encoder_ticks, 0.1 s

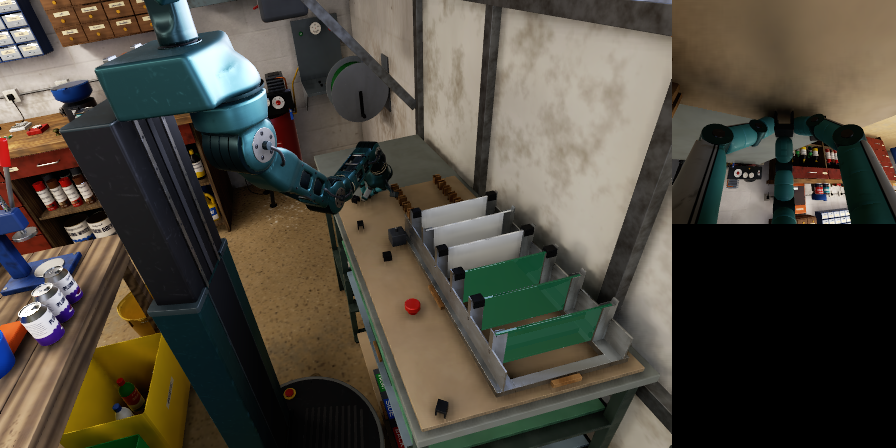R joints -63 37 59 -4 -61 -116, 284 562 37, -37 43 -82, -93 -25 29, 15, tips 0 -18 152, 16 9 152, -10 5 149. Torso joints 708. Base. Camera 307 -666 766, -10 82 -57, 99 3 -14
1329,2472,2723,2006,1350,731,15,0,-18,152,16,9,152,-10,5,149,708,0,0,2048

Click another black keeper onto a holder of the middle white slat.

1329,2472,2723,2006,1350,731,0,0,-8,148,2,2,145,-3,1,146,708,0,0,2048
